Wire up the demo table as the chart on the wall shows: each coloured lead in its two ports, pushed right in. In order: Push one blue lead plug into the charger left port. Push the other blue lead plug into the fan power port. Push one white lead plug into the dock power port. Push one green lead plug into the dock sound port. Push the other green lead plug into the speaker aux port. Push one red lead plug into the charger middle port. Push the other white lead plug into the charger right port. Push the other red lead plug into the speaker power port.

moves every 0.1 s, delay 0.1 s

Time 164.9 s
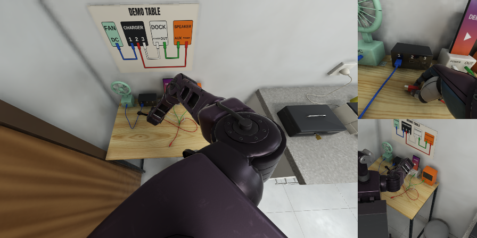C560 R452674360451586512530504595000t512534604i513549605m506537556r492534551l483533546e505582331 E458560

hold
Rt503515494m500500498r500500498l500501498
hold
hold
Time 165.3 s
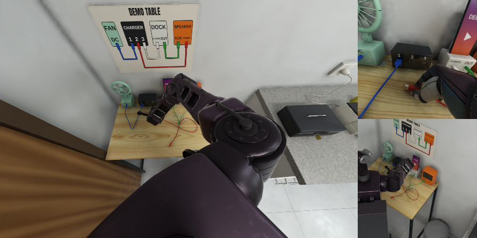C560 R452674360451586512530504595000t513534604i513549605m506537555r492534549l482533544e505582331 E458560

R500491498500504500500m500501498r500501499l500501499
R499483498500509500500
R498481498498515500500
R498485498495520502500
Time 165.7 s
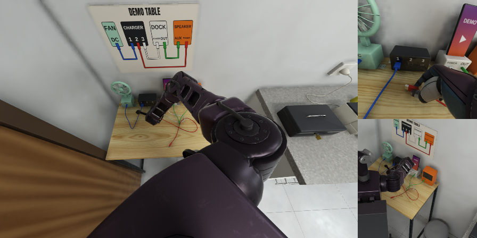C560 R451669360452586516539504592000t513534604i513549605m506538553r492535548l482534543e505579332 E458560

R498489498491523504500r499501499l500501500
R499493498488524506500
R499495499487523508500
R499496500486523510500
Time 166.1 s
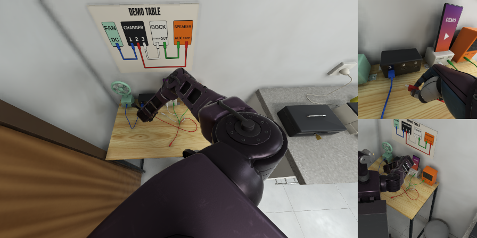C560 R451665359452586520564518575000t513534604i513549605m506538552r491536547l482535543e504578333 E458560

R500497499487522512500
R500498499487521514500
R499499499488520516500
R499500500489520517500
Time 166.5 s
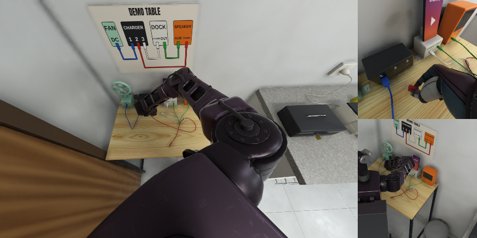C560 R450664360443579521579546541000t513534604i513549605m506538552r491536547l482535543e509578334 E458560

R500501499490520518500
R500501499491519519500e517502503
R501501499492518521500
R500501500494516522500
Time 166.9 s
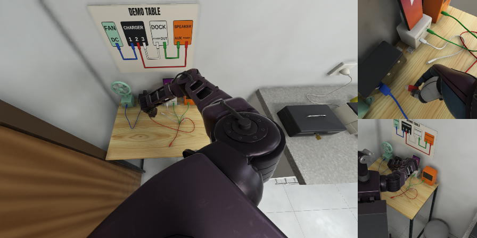C560 R450664360431567528572568513000t513534604i513549605m506538552r491536547l482535543e514580335 E458560

R499503501495515523500
R499503502496514524500
R500504503497511526500
R499505505498508527500
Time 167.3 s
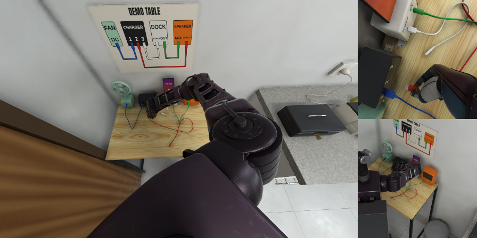C560 R449665362419541542541591491000t513534604i513549605m506538552r491536547l482535543e526587332 E458560

R499506508498504524500
R500506511499500520500e510522484
R500505513500499515500
R500504514501500510500
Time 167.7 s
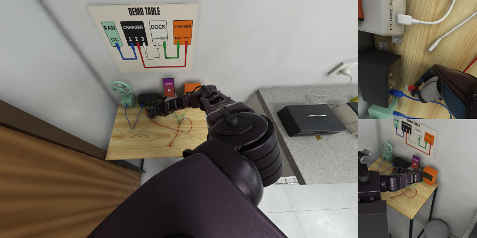C560 R448667366412514546508599486000t513534604i513549605m506538552r491536547l482535543e530595327 E458560

R499502509
hold
R499500500
hold
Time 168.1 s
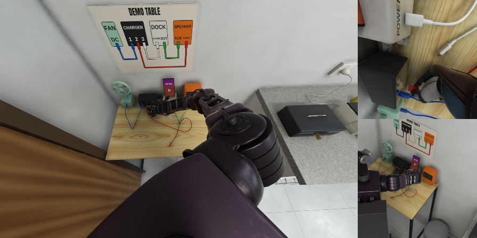C560 R448667370411508546502599486000t513534604i513549605m506538552r491536547l482535543e528596326 E458560

hold
hold
R500499500
R500499502
R500499503
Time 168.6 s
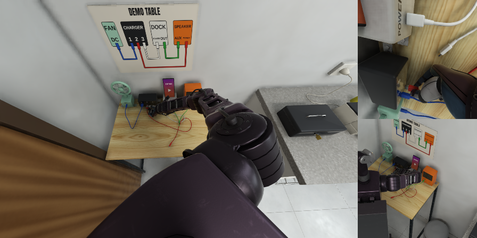C560 R448667370411508546502599487000t513534604i513549605m506538552r491536547l482535543e528595327 E458560

R499499502
hold
R500499501
hold
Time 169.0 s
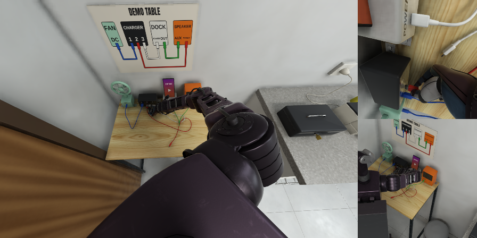C560 R448667371411508546502599487000t513534604i513549605m506538552r491536547l482535543e526594327 E458560

R500499501
hold
R500500502
hold
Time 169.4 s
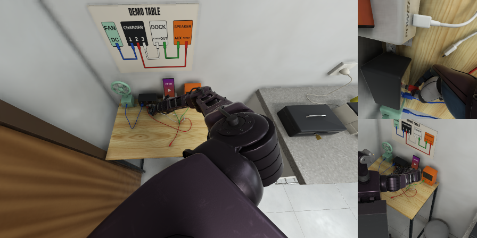C560 R448667372411508546502599487000t512534604i513549605m506538552r491536547l482535543e525594328 E458560

hold
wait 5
R500499501
hold
hold
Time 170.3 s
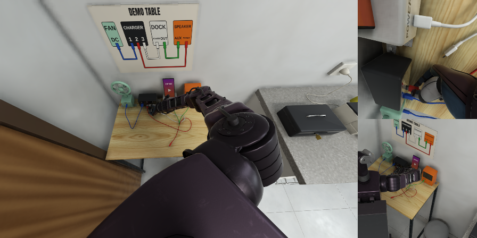C560 R448667373411508546502599486000t512534604i513549605m506538552r491536547l482535543e525594328 E458560

R500499500
R500499499
R500499498
R500499498
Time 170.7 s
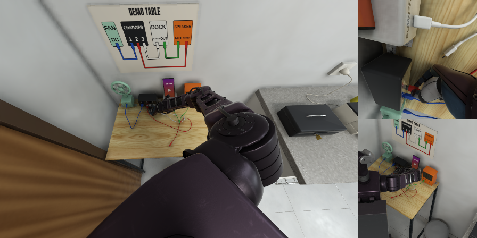C560 R448667372411508546502599487000t512534604i513549605m506538552r491536547l482535543e526594328 E458560

hold
hold
hold
R500500500
R500500501
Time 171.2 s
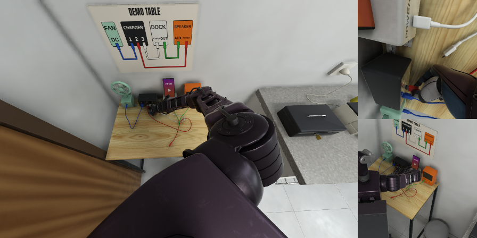C560 R448667372411508546502599487000t513534604i513549605m506538552r491536547l482535543e526594328 E458560

R500499502
hold
R499499502
hold
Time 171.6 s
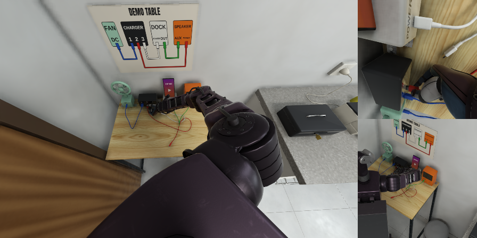C560 R448667373411508546502599487000t512534604i513549605m506538552r491536547l482535543e525594328 E458560

hold
R500499501
hold
hold
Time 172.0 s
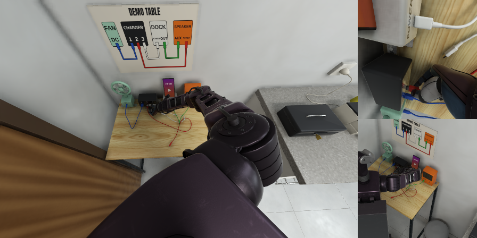C560 R448667373411508546502599487000t512534604i513549605m506538552r491536547l482535543e525594328 E458560

R499499500500502500500
R499499500500504500500
R499499500500505500500
R499499501500505500500
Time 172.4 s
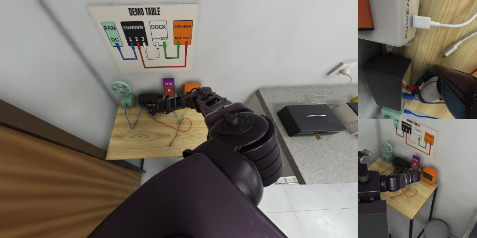C560 R448667373413509549502599486000t512534604i513549605m506538552r491536547l482535543e527596327 E458560

hold
hold
hold
hold
R500499499
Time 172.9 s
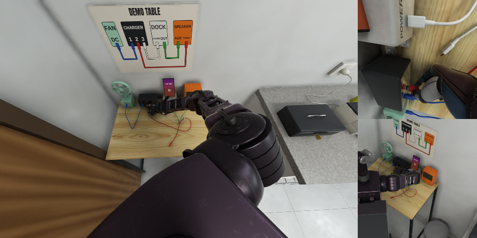C560 R448667373415509551501599486000t512534604i513549605m506538552r491536547l482535543e527597326 E458560

R500500498501501501500
R500500498501500502500
R500500497500500502500
hold
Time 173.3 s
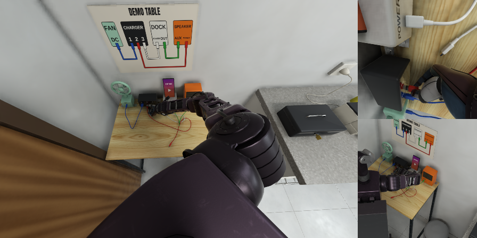C560 R448667372415507552500599486000t512534604i513549605m506538552r491536547l482535543e528598324 E458560

R500500498500500501500
hold
hold
hold
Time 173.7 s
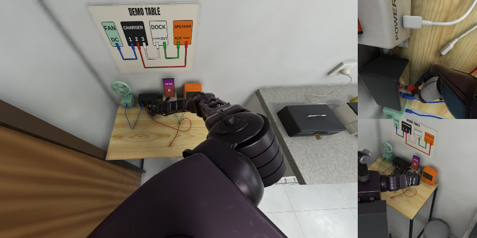C560 R448667372415506552499599486000t512534604i513549605m506538552r491536547l482535543e528599324 E458560

hold
R499499500
R499499501
hold
R500499501
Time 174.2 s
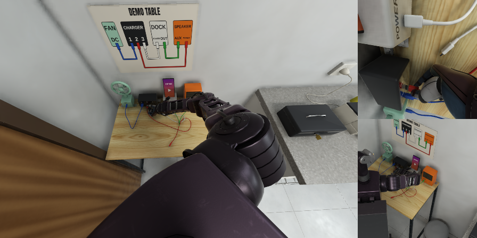C560 R448667372415506552498599486000t512534604i513549605m506538552r491536547l482535543e528598324 E458560

R500500502
R500500502
hold
R500499502
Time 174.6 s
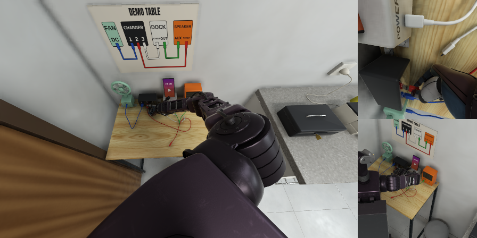C560 R448667373414506552498599486000t511534604i513549605m506538552r491536547l482535543e527598325 E458560

hold
hold
R500499500
R500499498
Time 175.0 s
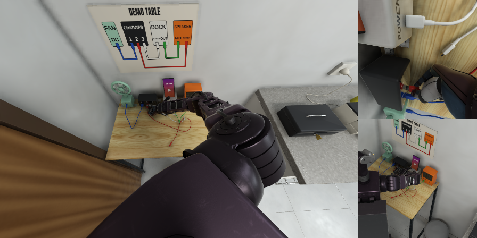C560 R448667373415506552498599486000t512534604i513549605m506538552r491536547l482535543e527598325 E458560

hold
R500500498500499500500
R500500498500498500500
R500499499500497500500
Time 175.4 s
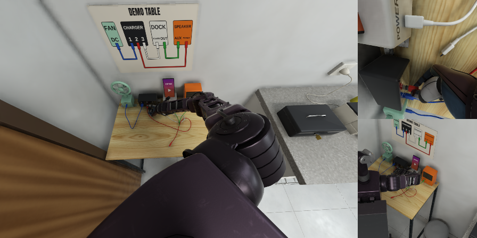C560 R448667372414506550499599486000t512534604i513549605m506538552r491536547l482535543e528598325 E458560

hold
hold
hold
R500499498
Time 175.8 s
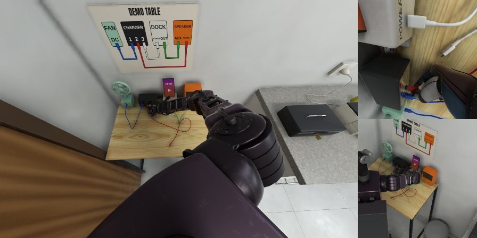C560 R448667372413506549499599486000t512534604i513549605m506538552r491536547l482535543e527597326 E458560

hold
R499500498
hold
hold
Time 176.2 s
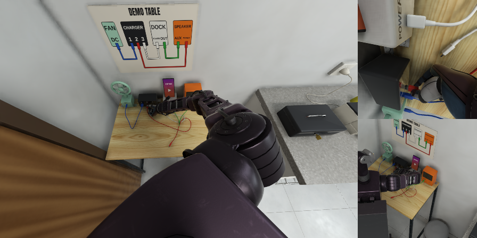C560 R448667372413506549499599486000t512534604i514549605m506538552r491536547l482535543e527597325 E458560

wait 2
R499499498
hold
R499499499
R499500500
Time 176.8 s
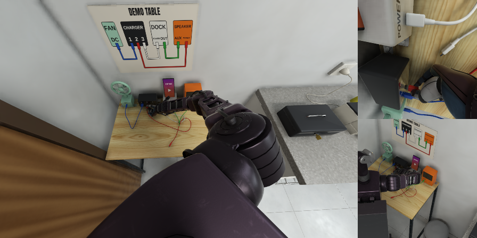C560 R448667371413506549499599486000t513534604i514549605m506538552r491536547l482535543e527597325 E458560

hold
R499499500
R500499500500500503500
R500500500500500505500
